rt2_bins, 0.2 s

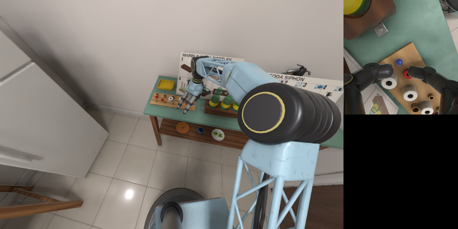R 164 794 50, 1 -7 -100, -80 -61 3, 24, tips 0 -25 158, 30 125 157, 0 23 160, -30 125 157. Base. Head 83 55. Camera -52 275 675, 7 56 -82, 99 -12 0

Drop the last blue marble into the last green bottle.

0 128 127 124 128 128 128 215 128 128 128 128 128 128 128 128 128 128 128 128 128 128 128 128 128
